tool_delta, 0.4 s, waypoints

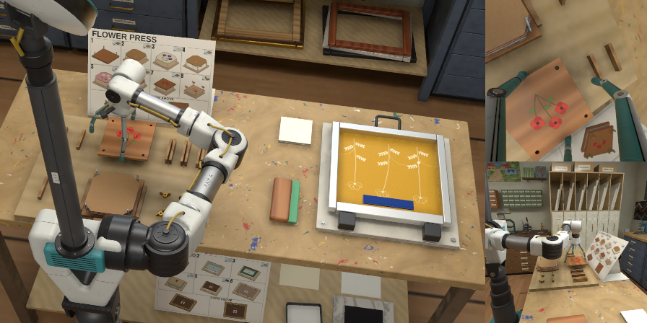R -331 1636 1390, -26 97 3, -38 -13 92, 162, tips 0 -96 199, 59 34 206, -82 53 199. Base. Camera 1695, 4 78 62, 100 -6 0

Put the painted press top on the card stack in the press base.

R520480456500499500486t501518505i500500500m518475507 B500500500
